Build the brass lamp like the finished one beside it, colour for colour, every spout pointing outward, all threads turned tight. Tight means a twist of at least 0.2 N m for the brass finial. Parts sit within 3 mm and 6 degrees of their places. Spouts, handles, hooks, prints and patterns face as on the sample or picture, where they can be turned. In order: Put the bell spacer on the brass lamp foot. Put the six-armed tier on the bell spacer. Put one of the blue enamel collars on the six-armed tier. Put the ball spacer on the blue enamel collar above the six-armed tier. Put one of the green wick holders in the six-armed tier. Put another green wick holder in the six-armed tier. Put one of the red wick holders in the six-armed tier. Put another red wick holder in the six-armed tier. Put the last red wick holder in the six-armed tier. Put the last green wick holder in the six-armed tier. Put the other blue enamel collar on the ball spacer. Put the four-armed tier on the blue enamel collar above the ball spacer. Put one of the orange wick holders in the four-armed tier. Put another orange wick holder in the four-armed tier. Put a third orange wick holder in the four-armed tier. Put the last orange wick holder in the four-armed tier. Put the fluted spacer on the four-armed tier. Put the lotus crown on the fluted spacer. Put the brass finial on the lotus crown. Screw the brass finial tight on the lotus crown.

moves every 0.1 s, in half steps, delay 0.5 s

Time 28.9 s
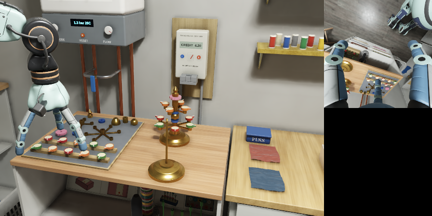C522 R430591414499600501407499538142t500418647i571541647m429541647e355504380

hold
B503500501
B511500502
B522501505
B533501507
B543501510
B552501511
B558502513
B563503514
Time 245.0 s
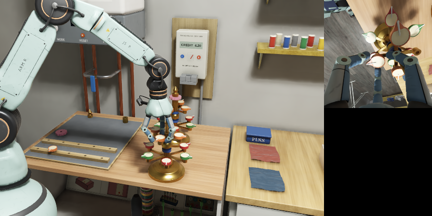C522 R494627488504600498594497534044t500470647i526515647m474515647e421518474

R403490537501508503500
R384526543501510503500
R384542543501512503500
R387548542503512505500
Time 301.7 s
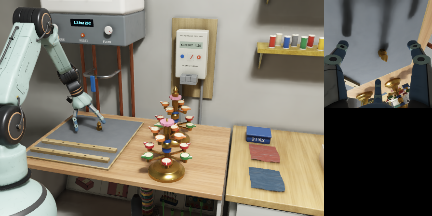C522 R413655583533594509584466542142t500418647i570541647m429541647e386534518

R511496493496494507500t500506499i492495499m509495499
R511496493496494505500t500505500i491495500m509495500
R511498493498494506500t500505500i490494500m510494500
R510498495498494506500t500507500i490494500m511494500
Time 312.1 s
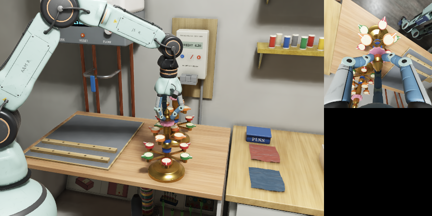C522 R500611499497600502404497527020t500481645i515509646m484509646e424520475

hold
hold
hold
R501500503500510500500
R501500503500528500500
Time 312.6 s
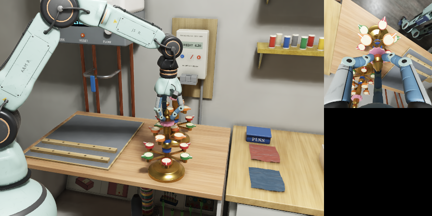C522 R500612499497600502404497527020t500481645i516509646m485509646e424520475

R501500503500562500500
R501500503500594500500
R500500500500610500500
R500500500500614500500
R501500503500614500500
R501500503500614500500
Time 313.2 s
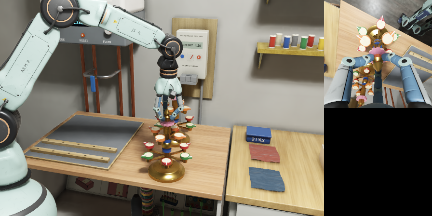C522 R500612499497600503409496541020t500481645i516508646m485509646e424520475

R502500501500612500500
R502500501500612500500
R502500501500612500500
R499500502500612500500
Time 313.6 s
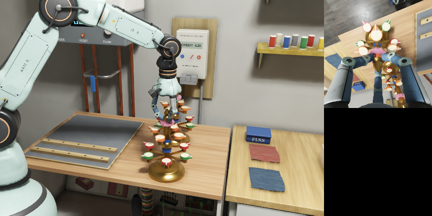C522 R500612499499600503467497594020t500481645i516508646m485509646e423519475

R501500503501612498500
R502500501501612498500
R500500500500614500500
R502500501500614500500
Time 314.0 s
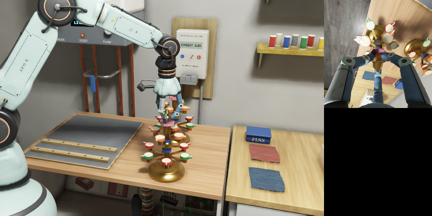C522 R501612499501600502548497588020t500481645i516508646m485509646e422519475

R502500501500612500500
R499500502500612500500
R499500502500612500500
R500500500500612500500
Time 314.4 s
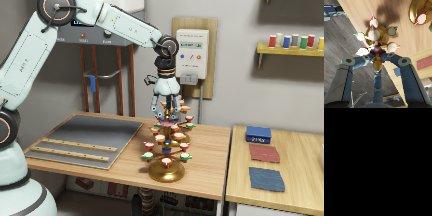C522 R501612499503600500597497523020t500481645i516508646m485509646e421519476

R502500501500612500500
R502500501500612500500
R500500500500614500500
R500500500500614500500
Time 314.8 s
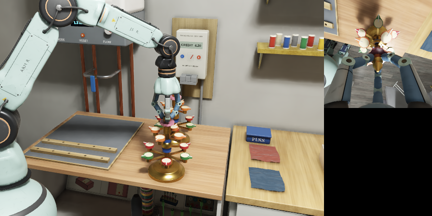C522 R501612499501600498582498443020t500481645i516508646m485509646e422519476

R499500502500612500500
R499500502500614500500
R502500501500612500500
R502500501498604499500i482492491m516489491
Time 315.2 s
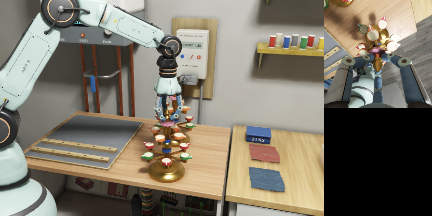C522 R500612499498600498513498401020t500481645i516508646m485509646e423520476

R499500502498566499500
R500500500500524500500
hold
hold
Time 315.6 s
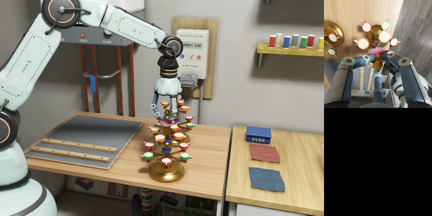C522 R500612499496600500435497424020t500481645i516508646m485509646e424521476

R501500503500498500500t500506498i491496496m509494496
R501500503500496500500t500501500i500499500m501500500
R500500500500492500500t500498500i502501500m498501500
R500502500500482500500t500496500i503502500m497502500
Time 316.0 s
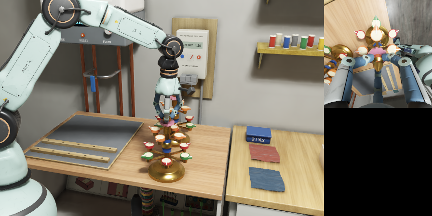C522 R500612499496600500411497455020t500481645i515509646m484509646e424521476

R500502500500444500500
R500500500500406500500
R500500500500386500500i503501500m497501500
R499500502500382500500
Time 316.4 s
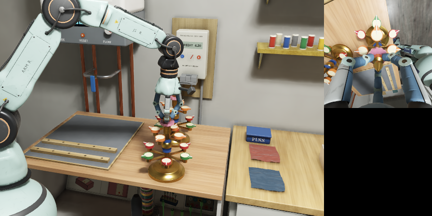C522 R500612499496600500412497453023t500481646i517510647m484510647e424521476

R499500502500384500500t500499501i502501500m498501500
R500500500500382500500
R500500500500384500500t500499501
R500498500500382500500t500499500
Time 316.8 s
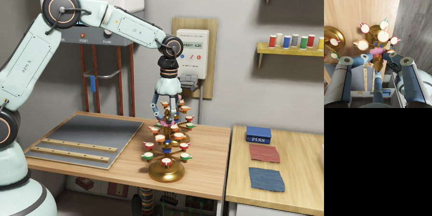C522 R500612499497600499445497417029t500477646i519511647m481511647e424521476

R500498500500384500500
R501500498500380500500
R501500498500382500500
R500500500500382500500
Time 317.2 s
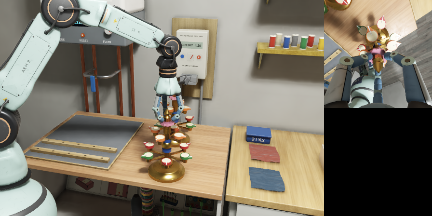C522 R500612499499600497529498404033t500476646i521512647m479512647e423520476

R500500500499384502500
R500500500499382502500
R500500500500382500500
R498500499500382500500
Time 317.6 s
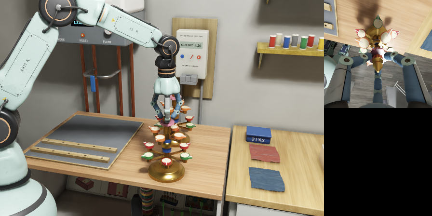C522 R501612499502600498592498461033t500475646i521512647m479512647e422519476

R498500499500382500500
R500500500500382500500
R503500499500382500500
R503500499500382500500
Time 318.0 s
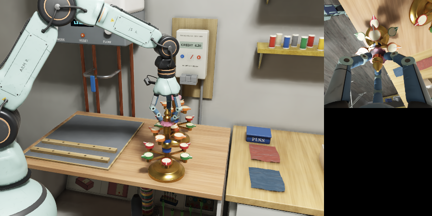C522 R501612499502600501589498545033t500475646i521512647m479512647e422519476

R500500500500382500500
R500500500500382500500
R500500500500382500500
R502500501500382500500
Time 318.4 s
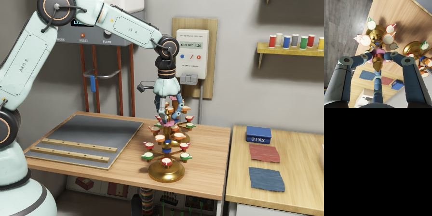C522 R500612499501600503522497598033t500475646i521512647m479512647e422519475

R500500500500382500500
R500500500500390500500
R500500500500432500500
R500500500500474500500
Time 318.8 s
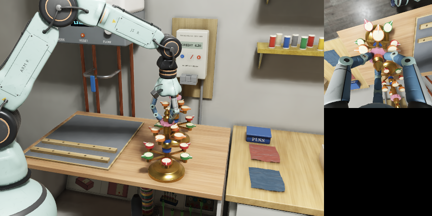C522 R501612499498600504439496579033t500475646i521512647m479512647e423519475

hold
hold
R500500500500502500500t500505500i495497500m505497500
R500500500500504500500
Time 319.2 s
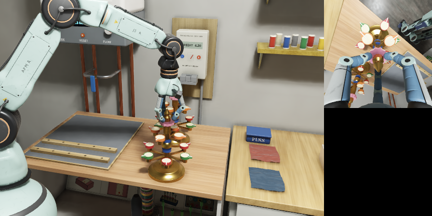C522 R501612499496600502401496510033t500475646i521512647m479512647e424520475

R500500500500504500500
R500500500500508500500t500505500i495497500m505497500
R500500500500522500500t500505500i499500499m501500499
R500500500500542500500t500502499i496498498m504498498
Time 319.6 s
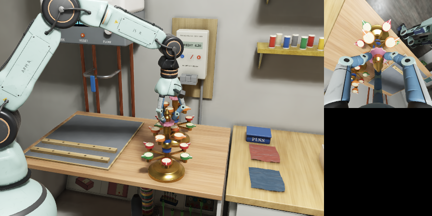C522 R500612499496600502400496505033t500475646i521512647m479512647e424520476

R500500500500572500500t500507496i488494494m511493494
R500500500500600500500t500512493i482490490m517489490
R500500500500612500500t500513493i480490489m518488489
R500500500500616500500m517489490
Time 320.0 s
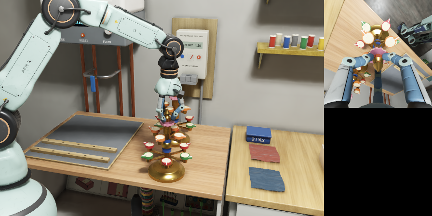C522 R500612499496600502401496511023t500481647i517510648m483510647e424520475

R500498500500614500500t500512494i481491490
R500498500500616500500
R500498500500614500500
R500498500500614500500
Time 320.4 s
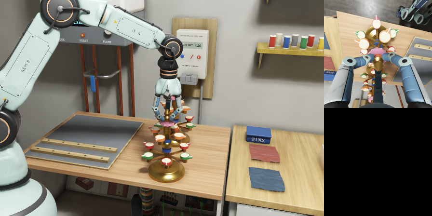C522 R501612499498600504424496565021t500482646i517509646m485509646e424520475

R500498500500614500500
R500498500500614500500
R499498502500614500500
R501498503500616500500
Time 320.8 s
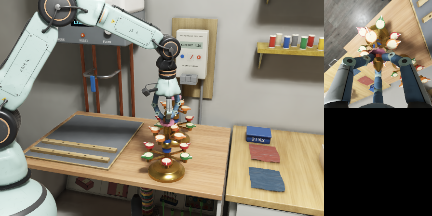C522 R501612499501600504499496600020t500482646i516509646m485509646e422519475

R502498501500616500500
R500498500500616500500
R500498500500616500500
R500498500500614500500
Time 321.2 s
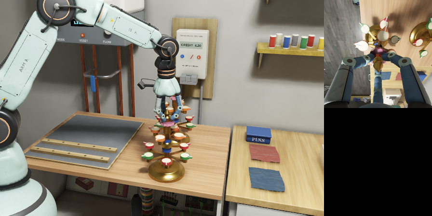C522 R500612499502600502575497566020t500482646i516509646m485509646e421519475

R502498501500616500500
R502500501500616500500
R502498501500616500500
R500498500501614498500
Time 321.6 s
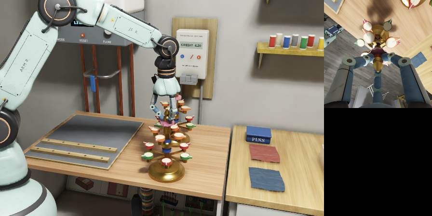C522 R501612499502600499599498487020t500481646i516508646m485508646e422519476

R500498500501616498500
R502498501500616500500
R502498501500616500500
R502498501500614500500
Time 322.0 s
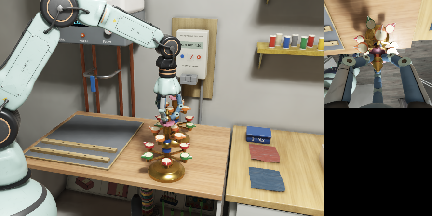C522 R500612499500600497556498417020t500481646i515509646m484508646e423520476

R502498501500616500500
R502500501500608500500
R500500500500568500500
hold
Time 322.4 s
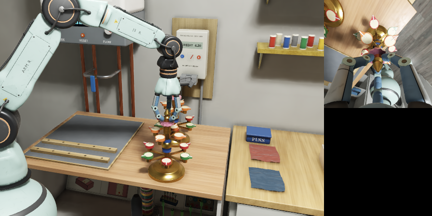C522 R500612499497600498473497404020t500481646i515509646m484508646e424521476

R502498501500504500500
hold
Rt500509496i487493493m513492493
Rt500503499i495497498m505497498
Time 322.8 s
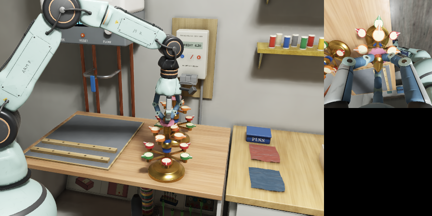C522 R500612499496600500413497451020t500482646i516509646m484509646e425521476

R500498500500496500500t500499500i501500500m499500500
R500500500500492500500t500497500i502501500m497501500
R500500500500482500500t500496500i503502500m496502500
R500500500500444500500
R500500500500404500500t500499500
R500500500500386500500t500499500i502501500m498501500
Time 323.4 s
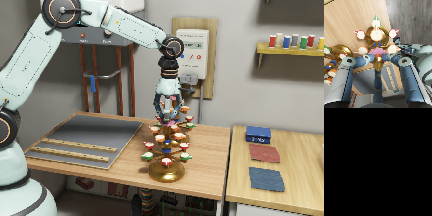C522 R500612499496600500411497455022t500481646i516510647m484509647e425521476

R500500500500382500500m499501500
R500500500500384500500t500498501
R500500500500380500500
R500500500500382500500
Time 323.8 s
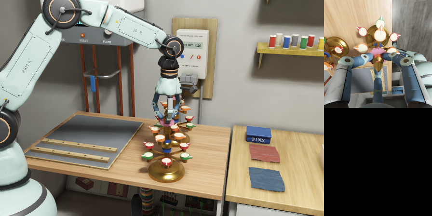C522 R501612499496600499428497431029t500477646i519511647m480511647e425521476

R498500499500384500500i501500500
R498500499500382500500
R500500500500382500500
R500500500500382500500
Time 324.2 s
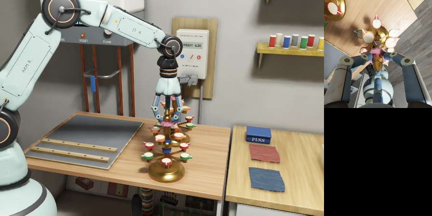C522 R501612499498600497507498400032t500476646i521512647m479512647e424521476

R500500500500382500500
R500500500500380500500
R500500500499380502500
R500500500499384502500
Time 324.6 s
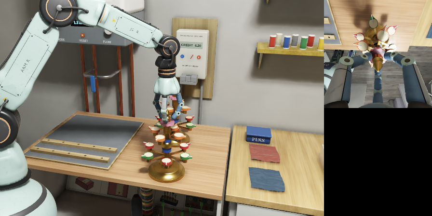C522 R500612499501600498581498441033t500475647i521512647m479512647e422520476

R500500500500382500500
R500500500500382500500
R500500500500382500500
R500500500500382500500
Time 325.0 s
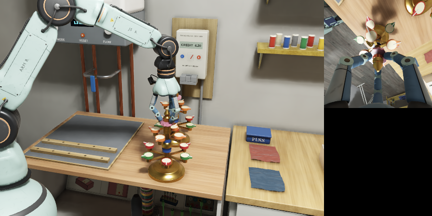C522 R501612499503600500597497525033t500475647i522512647m479512647e421519476

R501500498500382500500
R501500498500382500500
R500500500500384500500
R500500500500382500500
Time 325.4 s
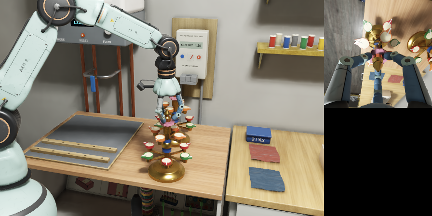C522 R501612499502600503543497590033t500475647i522512647m479512647e421519475

R500500500500382500500
R502500501500382500500
R499500502500390500500
R500500500500432500500
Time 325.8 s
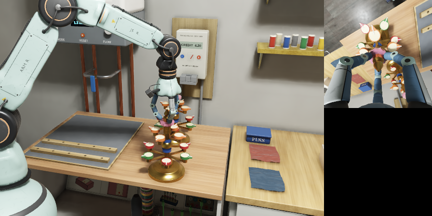C522 R501612499499600504458496591033t500475647i522512647m479512647e422519475

R500500500500474500500
hold
hold
Rt500506500i495497500m505497500
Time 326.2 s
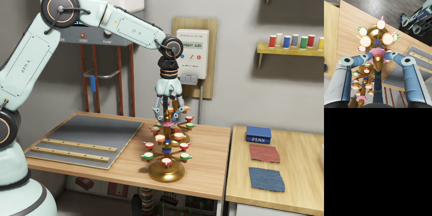C522 R501612499497600503404496527033t500475647i522512647m479512647e424520475

R500500500500502500500
R500500500500504500500t500506500i495497500m505497500
R500500500500508500500t500506500i495497500m505497500
R500500500500522500500t500502499i497499499m502499499
R500500500500542500500t500507496i491495495m509495495
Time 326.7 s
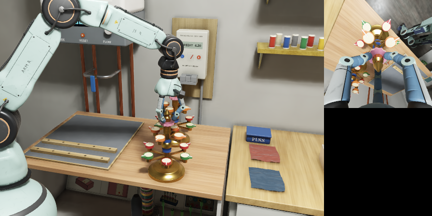C522 R500612499496600502400496506033t500475647i522512647m479512647e424521476

R500500500500574500500t500512494i484492491m515491491
R500500500500600500500t500515492i481490489m518489489
R498500499500610500500
R498498499500614500500t500514493
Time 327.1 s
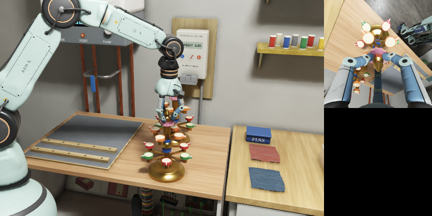C522 R500612499496600502401496509023t500481648i518510648m483510647e424520476

R500498500500616500500
R500498500500616500500
R500498500500616500500
R500498500500616500500
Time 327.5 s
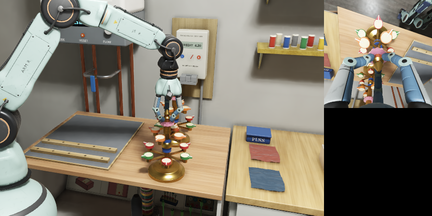C522 R501612499497600503418496557021t500482646i517509647m485509646e424520475

R499498502500616500500
R499498502500616500500
R500498500500614500500
R500498500500614500500
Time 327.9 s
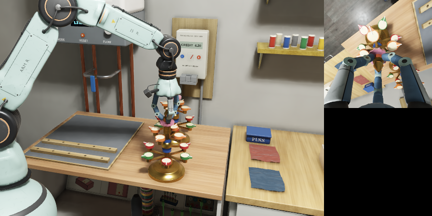C522 R501612499500600504488496599020t500482646i516509646m485509646e422519475

R502498501500616500500
R502498501500616500500
R499498502500614500500
R502498501500614500500
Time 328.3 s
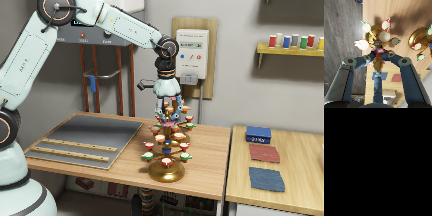C522 R500613499502600502568497574020t500482646i516509646m485509646e421519475

R502498501500614500500
R502498501500616500500
R502498501501616498500
R500498500501614498500
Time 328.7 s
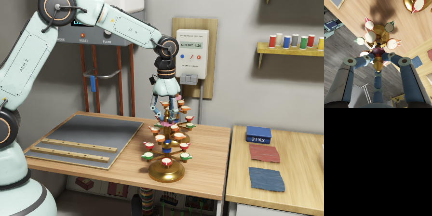C522 R500613499502600499600498497020t500482646i516509646m485509646e422519476

R500498500500614500500
R502498501500614500500
R500498500500616500500i482491490m516489490
R501498498500616500500
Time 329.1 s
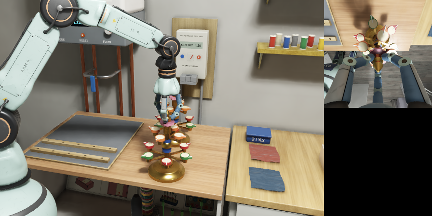C522 R500613499500600498563498423020t500482646i516509646m484509646e423520476

R501498498500614500500
R500498500500606500500
R500498500500568500500
hold
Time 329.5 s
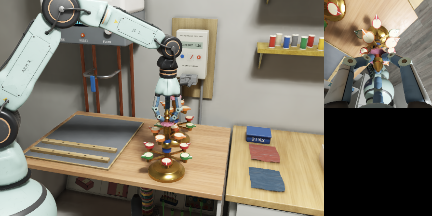C522 R500613499498600498484498401020t500482646i516509646m484509646e424521476

hold
hold
hold
hold
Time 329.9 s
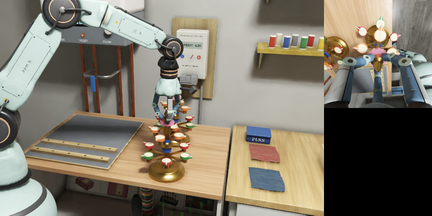C522 R500613499496600500416497446020t500482646i516509646m484508646e424521476

R500496500
hold
Ri483489490m517490490
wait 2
Rt500507497i491495496m509495496
R500496500500498500500t500501500i499500500m500499500
R500496500500494500500t500498500i502501500m498501500
R500498500500482500500t500496500i503502500m497502500
R500500500500444500500t500495499i504502499m497502499
R500500500500404500500t500497500
R500500500500384500500t500498500m498502500
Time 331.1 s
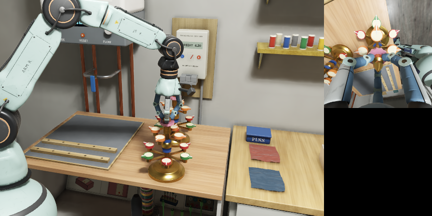C522 R500613499496600501411497455021t500482646i516509646m484508646e424521476

R498500499500382500500
R498502499500382500500t500499500
R500500500500382500500
R500500500500382500500
